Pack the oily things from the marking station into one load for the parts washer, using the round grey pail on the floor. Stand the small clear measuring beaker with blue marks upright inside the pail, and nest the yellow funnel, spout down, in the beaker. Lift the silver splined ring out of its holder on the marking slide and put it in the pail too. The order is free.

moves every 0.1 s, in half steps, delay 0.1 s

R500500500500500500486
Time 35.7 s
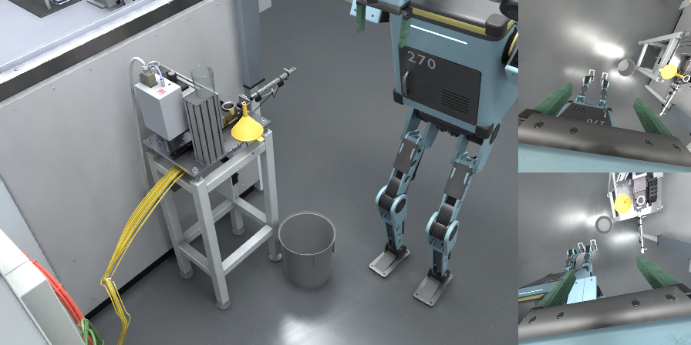C543 R525658621500600500428500569110e554630688 L564670544500600500428500569110e632633512

R496502502 L502500497
R486506505503500502500e485510504 L507502490
R473514510504500505500e468520506 L518506479
R458522513505500506500e465522507 L528512469
R441528516507500510500e470516503 L539514454
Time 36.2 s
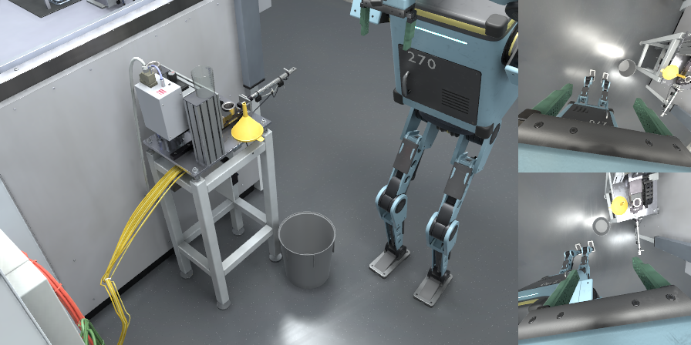C543 R520661623497600502428496569096e549633689 L568671540500600500428500569110e636634508

R427536518509500512500e473516500 L548516441
R418542514509502512500e471516496 L557518433
R411546509509504512500e466514489 L561522428
R409548502507504510500e465510484 L562522426
R408548494504506508500 L562522426
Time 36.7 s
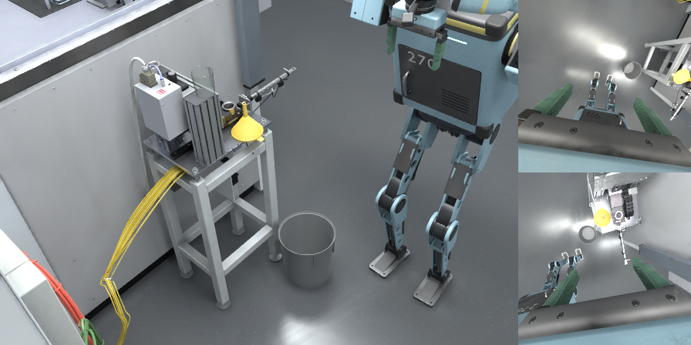C543 R500671626488599510430485570096e542637687 L581676523499600500428499569110e650637497

R409548485502508507500 L563522428
R411548476501510506500 L565522426e571530465
R415548467498512503500 L561522428e570528472
R418546459494512501500 L557518433e565530476
R420544453493514500500 L550516442e554528480
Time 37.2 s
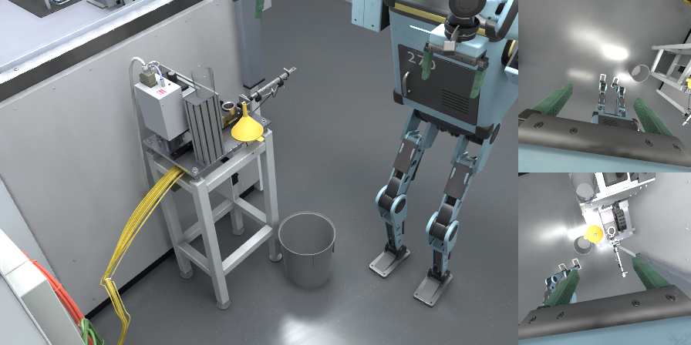C543 R473686619486598512438482576096e528639674 L600682502499600500428499569110e673647485

R422546447492516497500e443522436 L540516453e541524485
R424544441492516494500e442530427 L528510466
R426544438490516493500e445536422 L518506479
R433540433490518493500e451540419 L511502488
R440536433489518492500e455544417
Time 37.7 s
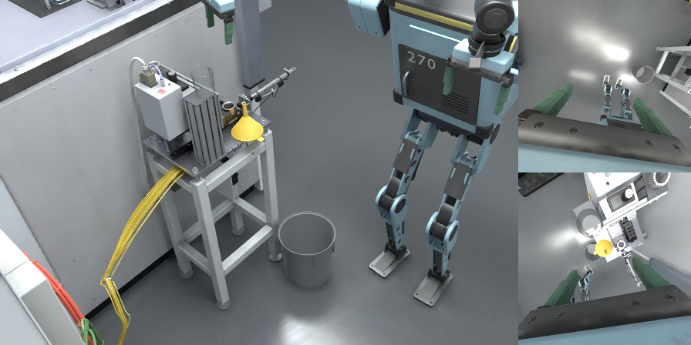C543 R455697606492599507448490585096e516644658 L607685493500600500428500569110e680652482

R448532439490516493500e459548420
R458528449492512494500e472542430
R469520462494508495500e483534445
R480512473495506496500e490528463
R491506486497504498500e494518481
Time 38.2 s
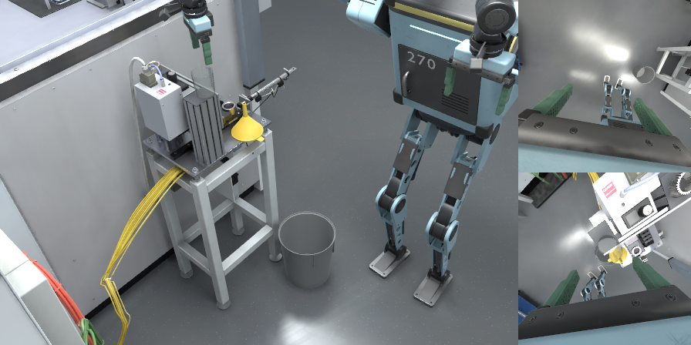C543 R443704593500600501458499591096e507656638 L607685493500600500428500569110e681652482

L500502500
hold
hold
hold
R499506502499500502492
R498514503
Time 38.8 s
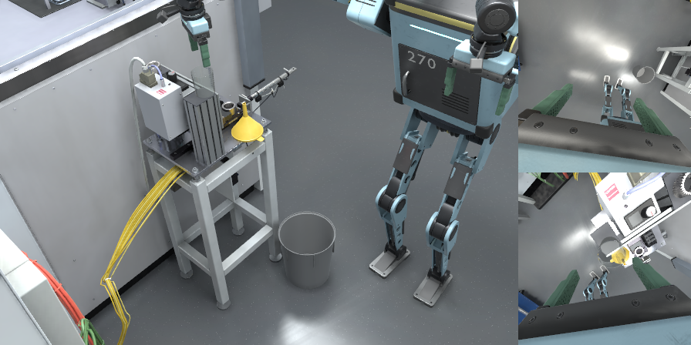C543 R443705591500600500459500591096e506658636 L607685493500600500428500569110e681652482

R497528508
R494540511
R493550512
R495554514
R496552512
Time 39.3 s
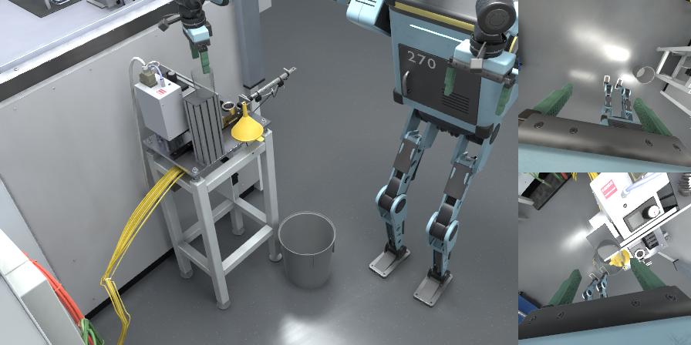C543 R442715594500600500459500591088e504662640 L607685493500600500428500569110e681652482

R496546509
R496536505
R499524502
R500514500
R500508500
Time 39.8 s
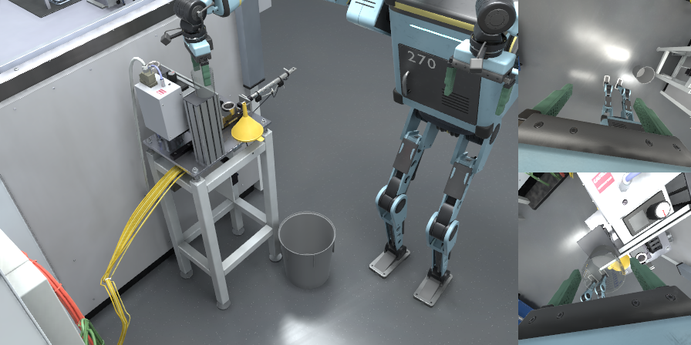C543 R441725596500600500459500591088e503665642 L607685493500600500428500569110e681652482

R500504500
hold
hold
R500500500500500500475
hold
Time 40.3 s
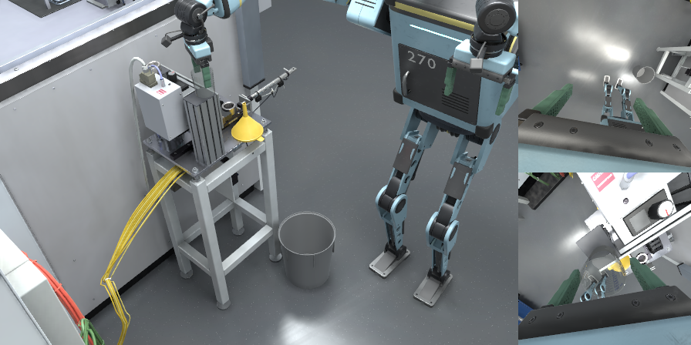C543 R441726596500600500459500591084e503665642 L607685493500600500428500569110e681652482

hold
hold
hold
hold
R500500500500500500495
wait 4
R500494500
R501488498
R506480495
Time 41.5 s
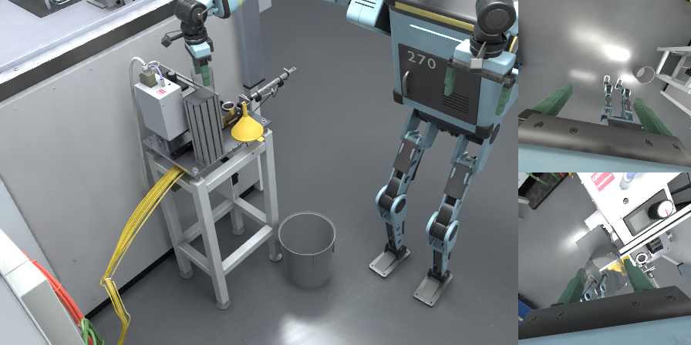C543 R441725596500600500459500591067e503665642 L607685493500600500428500569110e681652482

R514476488
R528472476
R541472468
R555478469
R565488476
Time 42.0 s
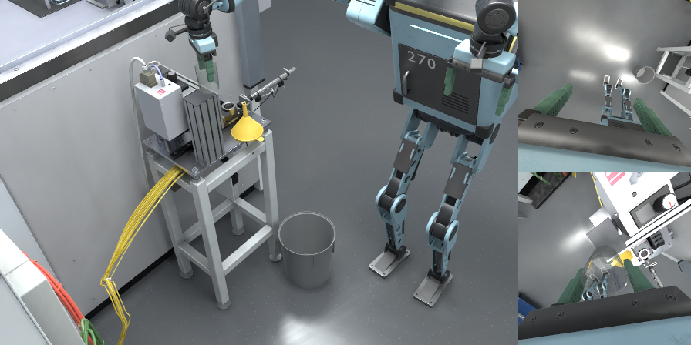C543 R447719591500600500459500591067e505660642 L607685493500600500428500569110e681652482

R570500497501498498500
R570512520501496498500e508498563
R567524544500494500500e510510584
R564536562500494500500
R563546569500494497500
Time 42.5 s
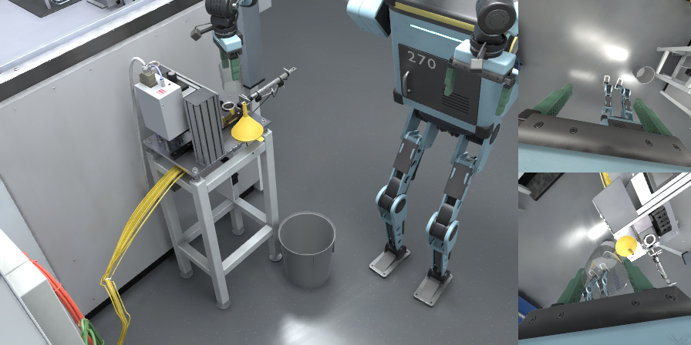C543 R465720593499600500457499590067e508657657 L607685493500600500428500569110e681652482

R563552566501494498500
R562562561501494498500
R561568555500492500500
R560574547500492500500
R557580540501494498500
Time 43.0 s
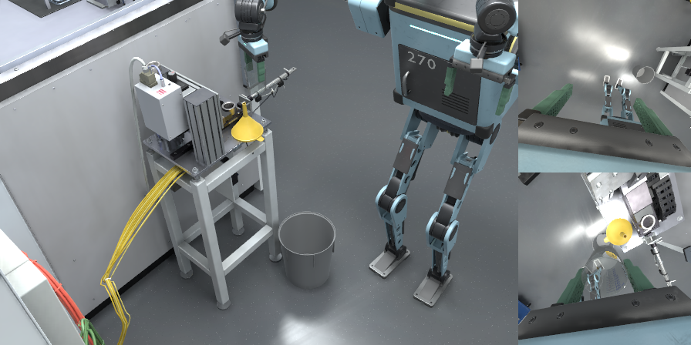C543 R483735610500600500451500587067e512671681 L607685493500600500428500569110e681652482

R553584532501494498500
R551588525500494500500
R549592518500494500500
R546596512500494500500
R544598505502494501500
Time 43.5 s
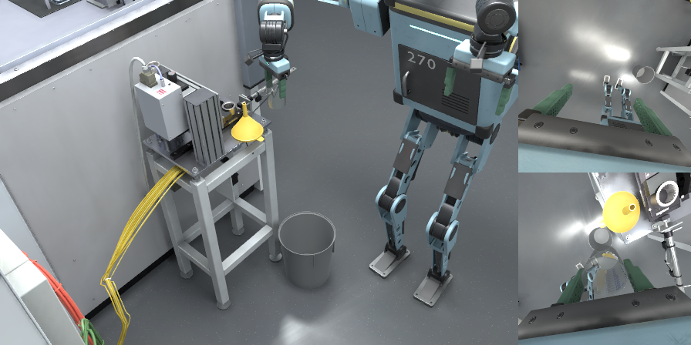C543 R498759618500600500446500584067e516695693 L607685493500600500428500569110e681652482

R540598500e471430459
R536596495500496500500e456428428 Le497498500
R536598492498494499500e448442399
R538610486e439454363 Le502492504
R540616490501494498500e447504366
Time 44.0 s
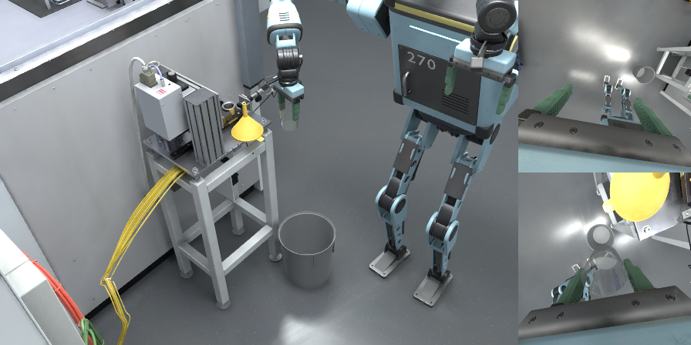C543 R508784618499600500442499581067e508681678 L607684493499600500428500569110e681652482

R529596477497494500500e464534394
R532598484 L500504500501500498500
R525582483498498499500e485560429
R517566483e491538418
R512546487499498502500e497518410
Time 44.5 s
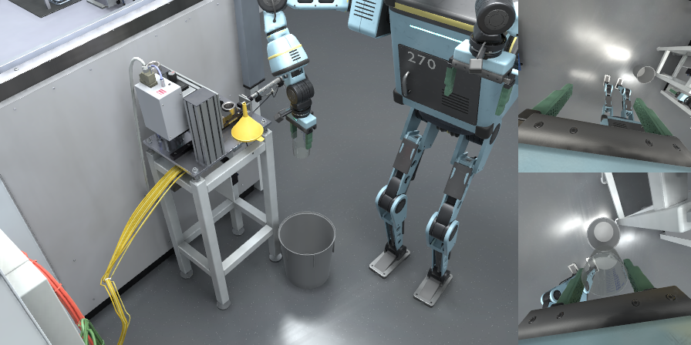C543 R517812614500600500439500579067e498691650 L607685493500600500428500569110e681652482

R508530493500498500500e501500414 L501502498
R504514498e503494445
Re501498478
hold
hold
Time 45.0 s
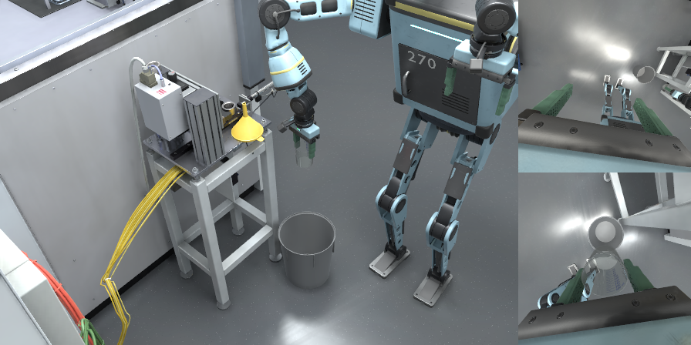C543 R519819613500600500438500578067e498692633 L607685493500600500428500569110e681652482

hold
hold
hold
R495498504
R489494512
R485490521
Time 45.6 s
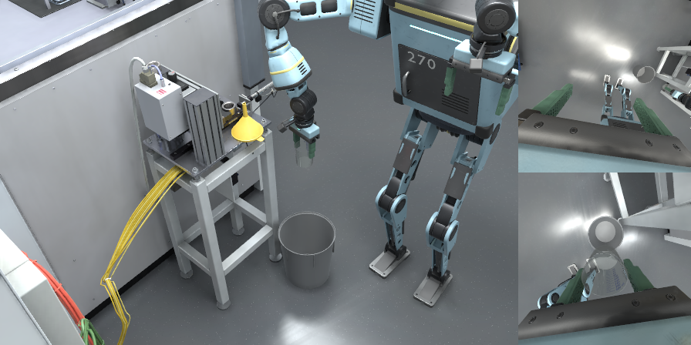C543 R519819613500600500438500578067e498692633 L607685493500600500428500569110e681652482

R479486529e499484534
R473484540e500482547
R473482547e502478554
R475480554e504476558
R477478558e508476566
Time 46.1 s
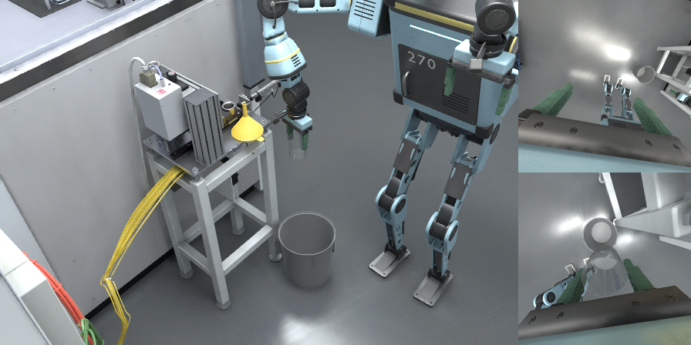C543 R513815622500600500438500578067e498687643 L607685493500600500428500569110e681652482

R485480564502498501500e511478576
R492480564e518486580
R504486562e521490583
R511488553e527500587
R520494547e530510584
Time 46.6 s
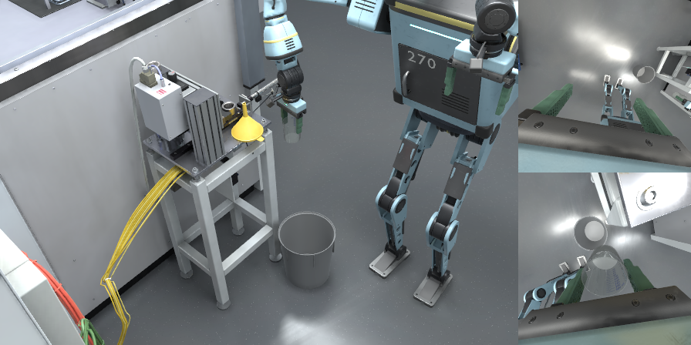C543 R509809639500600500437500578067e502682664 L607685493500600500428500569110e681651482

R522496534500498500500e532512578
R533502529500496500500e530520567
R541502523500496500500e522516544
R545504516502496501500e502506504
R546504504500494500500e488502476
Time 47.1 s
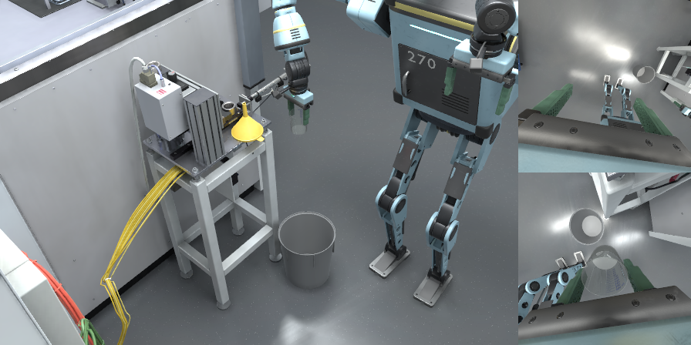C543 R519809649500600500435500576067e510686683 L607685493500600500428500569110e681652482

R554508495501492498500e497518500
R553508489501492498500e522544541
R545506486500494500500e536552562
R538504486497494500500e543554559
R532504484500494500500e545554553
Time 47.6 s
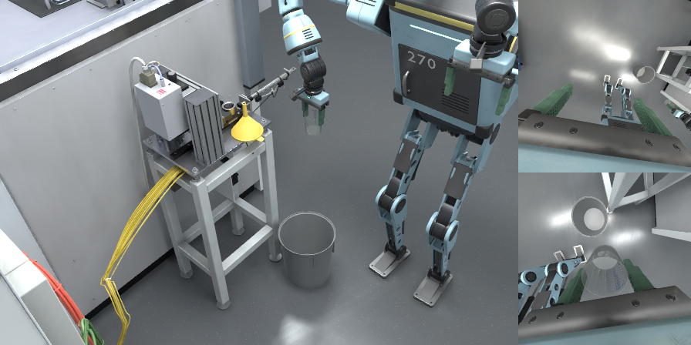C543 R532811647500600500430500571067e515696692 L607685493500600500428500569110e681652482

R530502480500494500500e544556545
R530502480500496500500e543556537
R528500479500494500500e539552529
R528502479500494500500
R528502479500494500500
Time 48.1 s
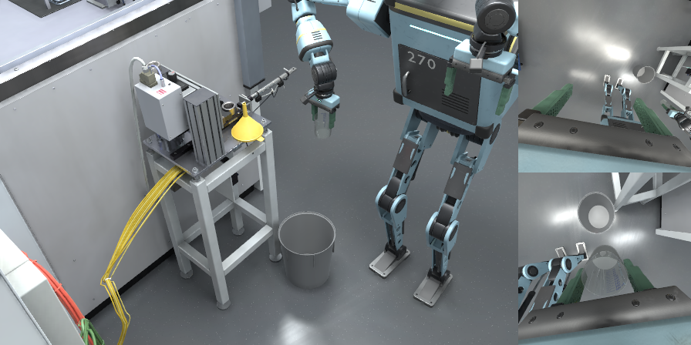C543 R540811641500600500426500567067e527711701 L607685493500600500428500569110e681652482

R524500481500494500500
R519498481500494500500
R517498483500496500500
R514500488
R510500493500498500500
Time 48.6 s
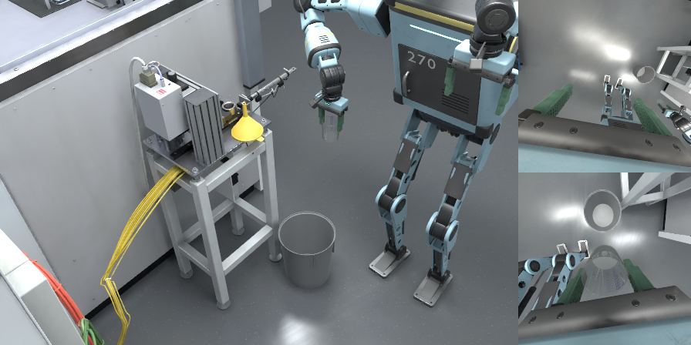C543 R546811636500600500423500564067e532720703 L607685493500600500428500569110e681652482

hold
hold
hold
R494502495500502500500
R485504487500504500500
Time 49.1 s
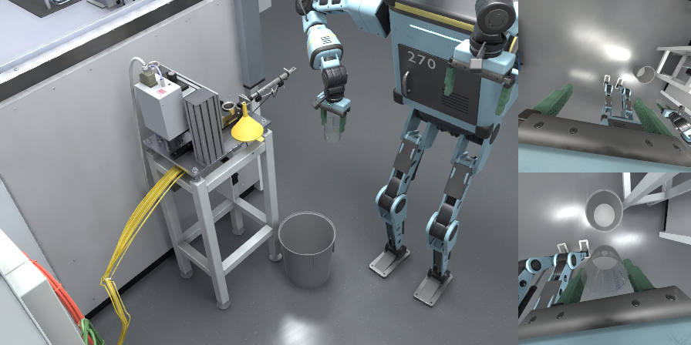C543 R547811635500600500423500563067e533721703 L607685493500600500428500569110e681652482

R472510477500508500500
R459514467500514500500
R448518456500518500500
R438520446500520500500
R433522443498522499500e508566459
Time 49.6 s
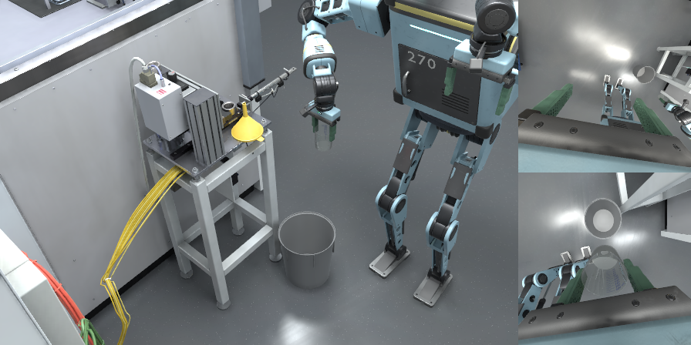C543 R534816625500600500432500574067e535734697 L607685493500600500428500569110e681652482

R433520446498522499500e506560455
R443518453499520502500
R456514462499516502500
R471510476500510500500
R479504485500506500500
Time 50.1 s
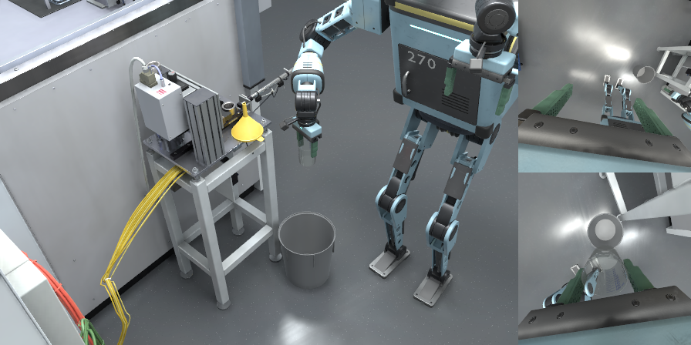C543 R521820614500600500445500583067e535745688 L607685493500600500428500569110e681652482

R490502493
hold
R500500500
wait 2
R502506501 L498506499e496514492
R502514504e487502500 L498516499e489534482
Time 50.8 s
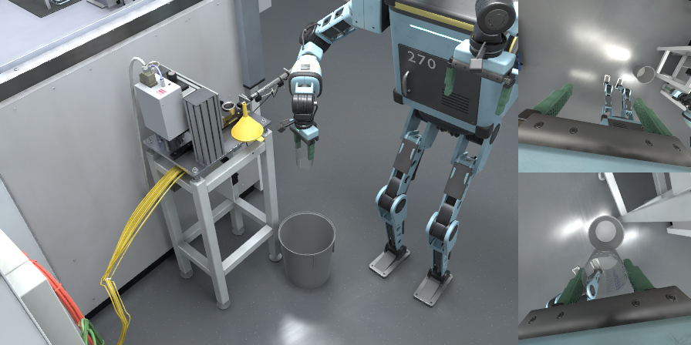C543 R519821612500600500446500584067e535747685 L607685493500600500428500569110e680653481

R502522504501500498500e477504501 L498524499501500498500e485550477
R502528501e477510498 L498530499e483556475
R500532500500500500500e478516499 L498532499e483562475
R503540500e480524497 L500540500e482570474
R502546501e482530497 L500546500501500498500e483572475
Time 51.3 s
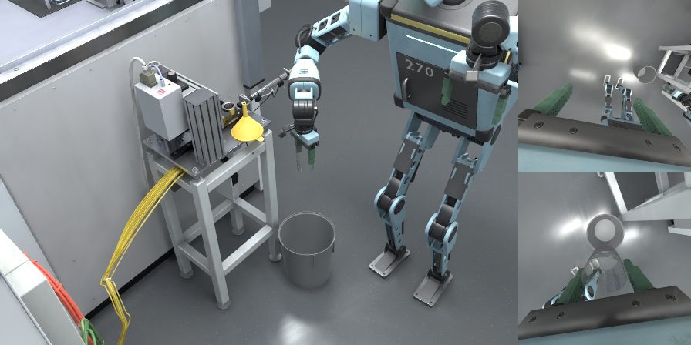C543 R520829613501600501446500584067e529751685 L607693492501600501428500569110e676669475

R500548500500500500500e485534497 L500550500e484572478
R498546499e485534497 L500546500e484568481
R498538499e487532498 L502538501e488560486
R498538499e488534499 L500538503e491552488
R500542500e491536498 L500540500e493550490
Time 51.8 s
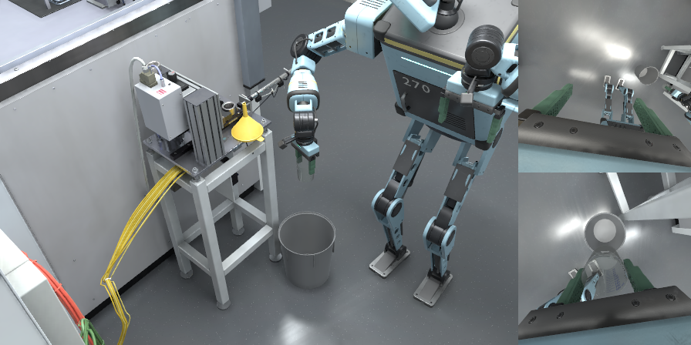C543 R520841613501600501446500584067e526760684 L607706492501600501428500569110e672687470

R500540500e491534498 L500540500e496546492
R498536499e491532498 L500536500499500502500e496542495
R498538499e493534500 L502538501e499542494
R498542499e494536498 L502540501e499542494
R500540500e494534498 L500540500e498540496
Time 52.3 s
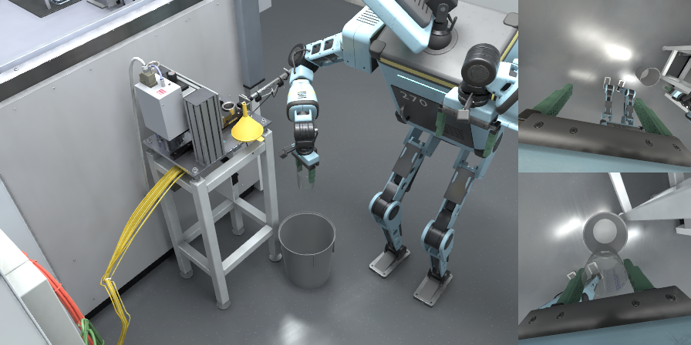C543 R520851613501600501446500584067e524768684 L607716493501600501428500569110e671696468

R500538500499500502500e493532500 L498538499e498538496
R498540499e494534498 L500540500e498540496
R498540499e495536496 L502540501e496542495
R498542499e495536496 L500542500e498542493
R501540498e495536496 L500542500e498540496
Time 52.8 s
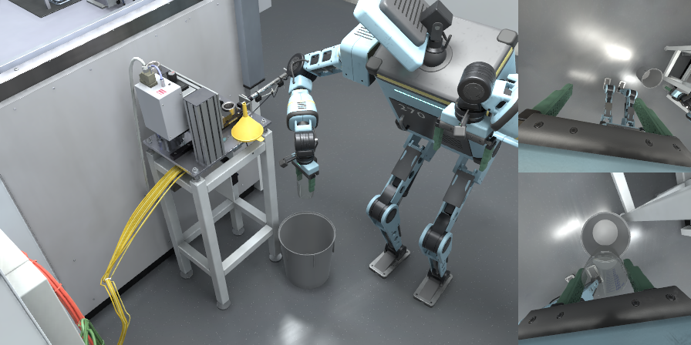C543 R519863613501600500446500584067e522777684 L607727493501600501428500569110e671708467

R501542498e495536496 L500542500e499542494
R500540500e495534496 L500540500e496542495
R498538499e494534498 L500538500e496540495
R498540499e494536498 L500540500e496542495
R500542500e494536498 L500542500e498544493
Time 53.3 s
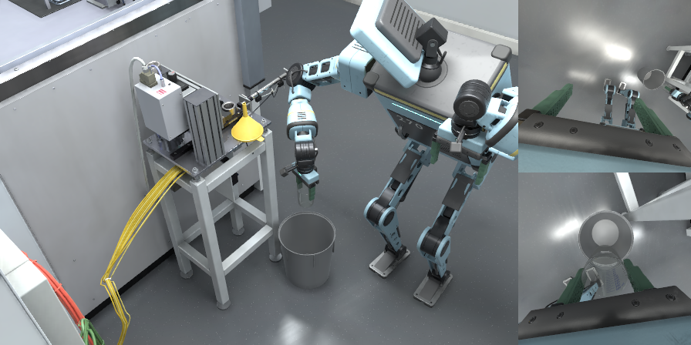C543 R519875613501600500446500584067e520789683 L607739493501600501428500569110e670722465

R500542500e494536498 L500542500e498542493
R500542500e492536497 L500542500e498542493
R500544500e492536497 L498544499e496544492
R500542500e492536497 L498542499e496542492
R498540499e492536497 L500540500e498542493
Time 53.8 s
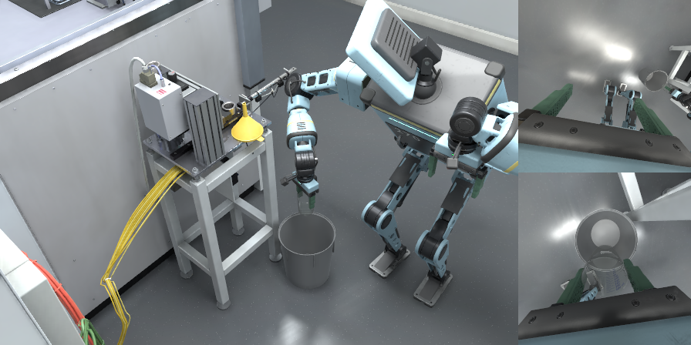C543 R519886613501600500446500584067e519797682 L607750492501600501428500569110e669731464

R498542499e492536497 L502542501e498544493
R500540500e491534496 L500540500e496542492
R500538500e490532497 L500538500e495540494
R500538500e490532497 L499538502e498540493
R500538500e488532496 L499538502e496538495
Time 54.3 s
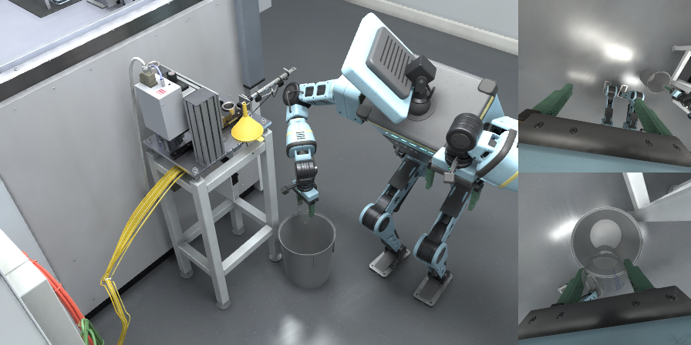C543 R519897613501600500446500584067e517807681 L607761492501600501428500569110e668742462

R500532500e485526497 L502532501e495538494
R498524499e485520497 L502524501499500502500e496532495
R498516499499500502500e490514497 L502514501e497518498
Re496506499 L502508501
L500502500
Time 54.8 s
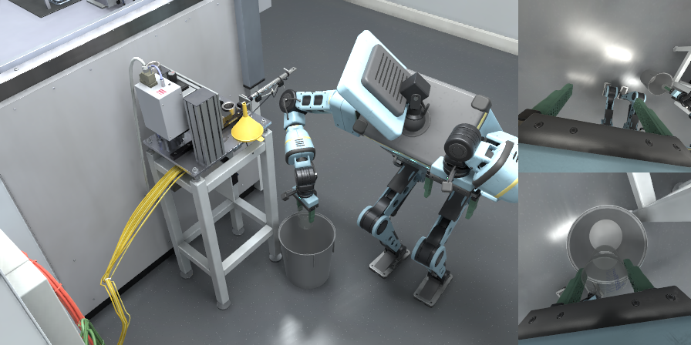C543 R519905612500600500446500584067e513813680 L607769493500600500428500569110e667751461

R500502500
hold
hold
hold
R498510499 L500502500
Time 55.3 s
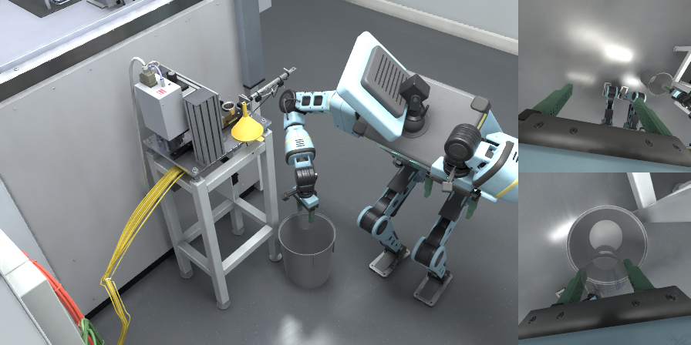C543 R519905612500600500446500584067e513814680 L607769493500600500428500569110e667751461

R496522499500498500500
R491540498500496500500
R487558498500496500500
R487578498500496500500
R487592498500494500500
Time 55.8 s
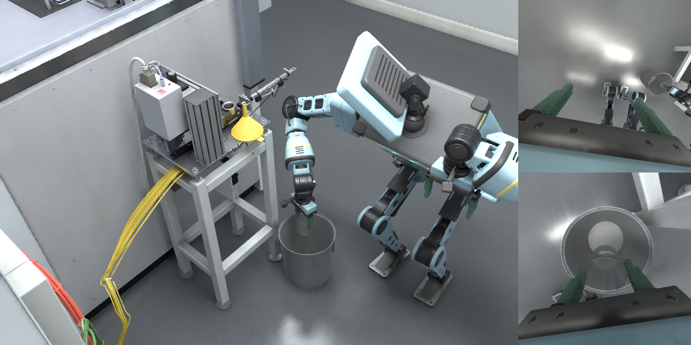C543 R517915612500600500444500583067e516820679 L607769493500600500428500569110e667751461

R488600499
R493604500500496500500
R502606501
R507606500
R510606503
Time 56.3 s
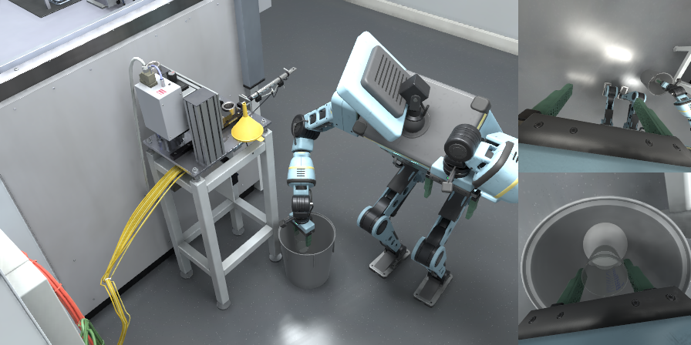C543 R516947612501600500441500581067e525840667 L607769493500600500428500569110e667751461

R512606504
R512602504
R510598503
R508588503
R508576503
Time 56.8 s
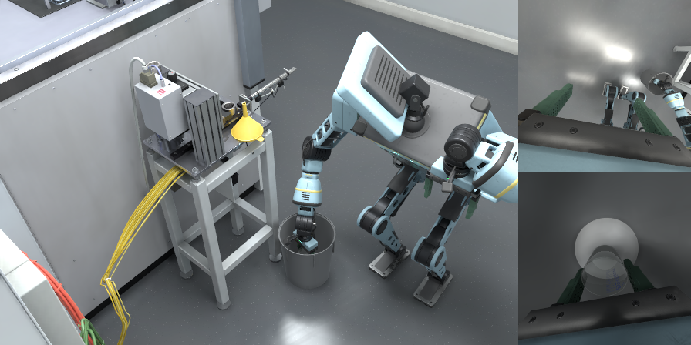C543 R518972613501600500441500580067e533851654 L607769493500600500428500569110e667751461

R506560502
R506546502
R503532502
R500522503
R499512502
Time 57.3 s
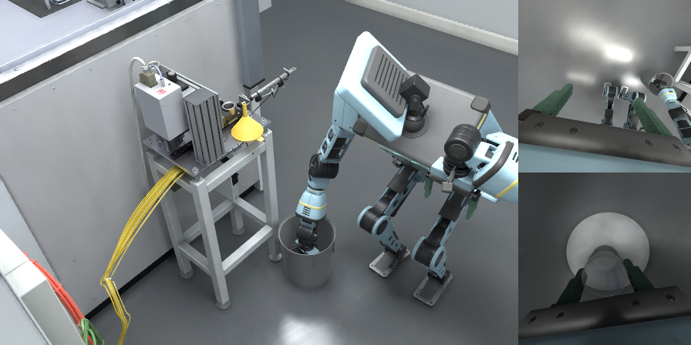C543 R520986613500600500441500580067e538859635 L607769493500600500428500569110e667751461

R498506499
R500508500
R500506500
hold
hold
R500502500500500500517
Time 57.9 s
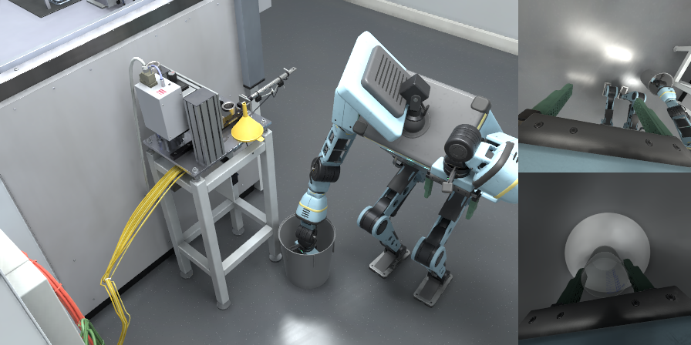C543 R519987613500600500441500580067e539859631 L607769493500600500428500569110e667751460

hold
hold
R500500500
R500498500
R500492500
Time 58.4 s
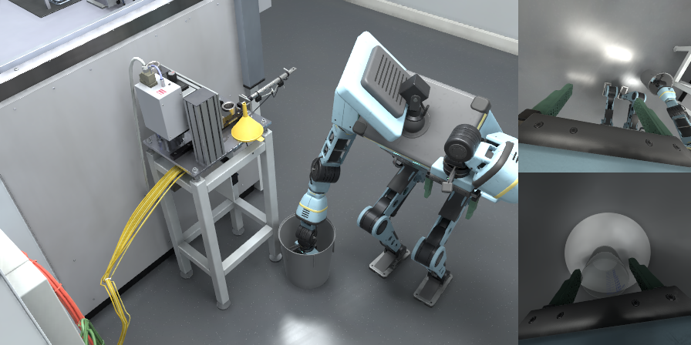C543 R519987613500600500441500580084e539860630 L607769493500600500428500569110e667751461

R499482502
R499470502
R499454502
R497436500
R496422499
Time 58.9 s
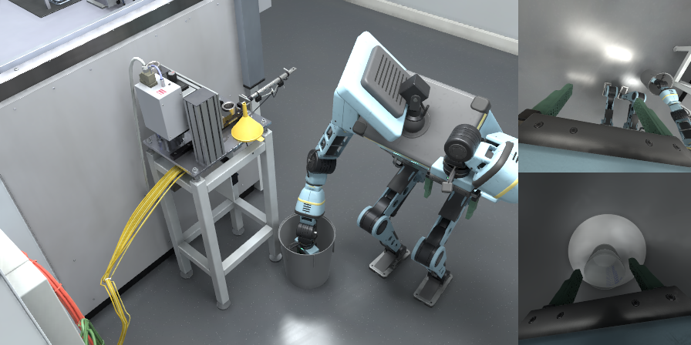C543 R519980613500600500441500580084e536856643 L607769493500600500428500569110e667751461

R497412498
R497406498
R494402498
R495402496
R499404492
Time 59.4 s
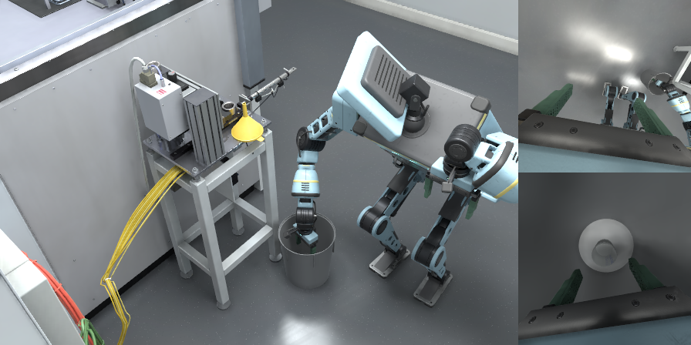C543 R518953612500600500441500581084e525841666 L607769493500600500428500569110e667751461

R502406484
R506410475
R511418466
R514424458
R515436456
